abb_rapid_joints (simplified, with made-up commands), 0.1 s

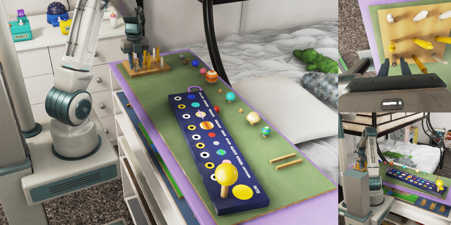R joints -35 27 14 104 -7 50 144, 405 352 55, -1 0 -100, 100 -4 -1, 30. Torso joints 543. Base. Camera -49 -999 754, 34 76 -56, 91 -42 -1
MoveAbsJ [-34.6,26.7,13.7,104.2,-7.4,50.1,144.0], v10, fine, tool0;
g_MoveTo 29.8;
Set_torso [542.7];
Set_base [0.0,0.0,0.0];

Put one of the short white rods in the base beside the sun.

MoveAbsJ [-34.6,26.6,13.7,104.1,-7.4,50.2,144.0], v10, fine, tool0;
g_MoveTo 0.0;
